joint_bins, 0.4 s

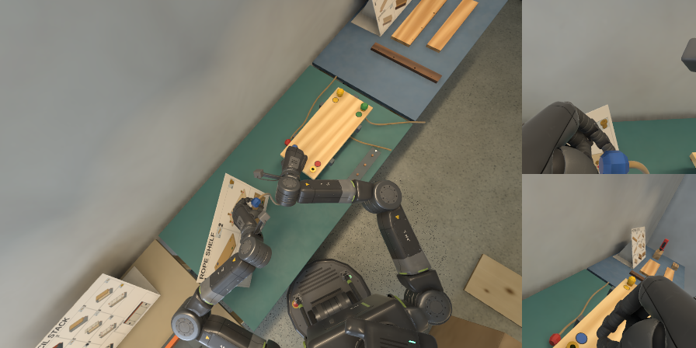R joints 97 10 -75 77 34 -108 101, 622 -72 1195, 40 -2 -92, 62 -73 29, 0, tips 14 41 123, 19 52 126, 7 44 68, -10 41 61, -21 40 55. L joints 98 42 -69 115 58 -90 117, 512 106 1224, 37 -53 -77, -82 -57 0, 13, tips 15 -26 124, 15 -65 125, 7 -45 62, -10 -43 56, -22 -42 51. Torso joints 330. Base. Camera 261 65 2162, 34 -2 -94, -42 -90 -13

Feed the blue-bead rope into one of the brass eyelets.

128 128 128 128 128 128 128 0 128 128 128 128 128 128 128 128 128 128 128 128 128 128 128 128 128 128 128 128 128 128 1 128 128 128 128 128 128 128 128 128 128 128 128 128 128 128 128 128 128 128
